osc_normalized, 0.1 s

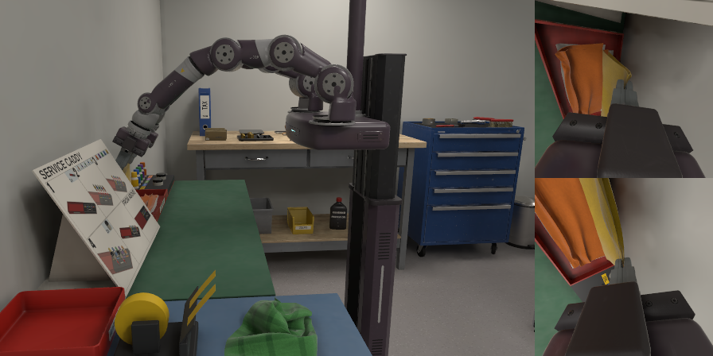R 692 -119 157, 49 -1 -87, 87 -1 49, 3. L 691 67 160, 50 -1 -87, 87 -2 50, 3. Base. Camera 390 1394 431, -11 -97 -22, -99 12 1

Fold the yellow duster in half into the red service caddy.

[0.030, 0.002, -0.005, 0.000, -0.014, 0.000, 0.94, 0.027, -0.001, -0.005, 0.001, -0.018, -0.001, 0.94, 0.000, 0.000, 0.000]
